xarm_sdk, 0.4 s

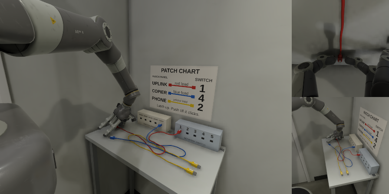R 647 444 16, -6 46 -89, -100 -6 4, 24, tips 0 -25 158, 30 123 159, 0 22 160, -30 123 159. Camera 126 -241 421, 75 62 -23, 64 -77 1
arm.set_servo_cartesian([647.4, 443.9, 15.7, 177.5, 27.4, -87.8])
arm.set_gripper_position(131)
arm.move_thumb(0.0, -24.6, 157.8)
arm.move_index(30.3, 122.9, 158.7)
arm.move_middle(0.0, 22.2, 160.3)
arm.move_ring(-30.3, 122.5, 159.0)

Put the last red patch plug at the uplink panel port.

arm.set_servo_cartesian([647.6, 444.2, 13.0, 177.7, 27.4, -88.0])
arm.set_gripper_position(95)
arm.move_thumb(0.0, -21.6, 157.8)
arm.move_index(30.3, 125.1, 156.6)
arm.move_middle(0.0, 17.7, 160.3)
arm.move_ring(-30.3, 124.5, 157.0)
